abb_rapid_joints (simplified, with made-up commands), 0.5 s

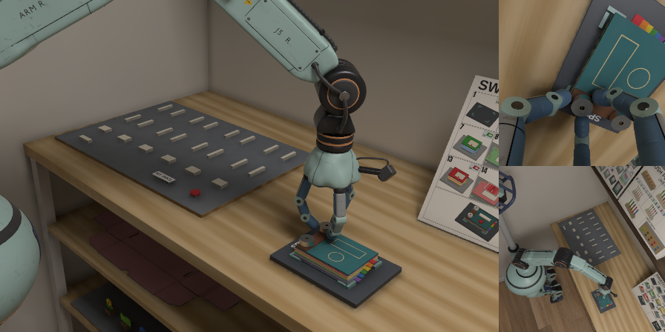R joints 41 47 79 7 47 138, 433 -394 54, 0 -1 -100, -100 4 0, 28, tips 0 -22 146, 19 11 146, -19 11 146. Torso joints 272. Base. Camera -264 -878 580, 64 62 -44, 70 -71 2
MoveAbsJ [40.6,47.1,79.2,6.5,47.4,137.8], v10, fine, tool0;
g_MoveTo 28.2;
Set_thumb [0.0,-22.1,146.2];
Set_index [18.9,11.4,146.3];
Set_middle [-19.2,11.1,146.2];
Set_torso [272.1];
Set_base [0.0,0.0,0.0];

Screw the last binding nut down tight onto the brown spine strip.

MoveAbsJ [40.7,46.9,79.2,6.6,47.9,71.0], v10, fine, tool0;
g_MoveTo 28.3;
Set_thumb [0.0,-22.2,146.1];
Set_index [19.5,11.5,146.3];
Set_middle [-19.2,11.0,146.4];
